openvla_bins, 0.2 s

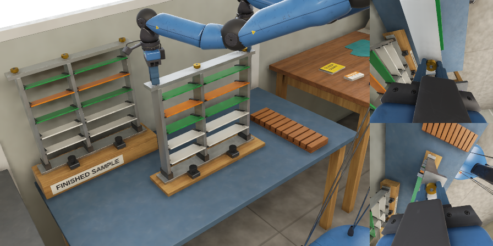R 255 -320 1604, 8 85 52, 92 14 -37, 26. L -112 -162 1397, 7 85 52, 24 49 -84, 26. Base. Camera 1074, -7 -85 -52

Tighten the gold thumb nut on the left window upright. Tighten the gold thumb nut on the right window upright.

127 128 128 128 128 128 44 128 128 128 128 128 128 45 128 128 128
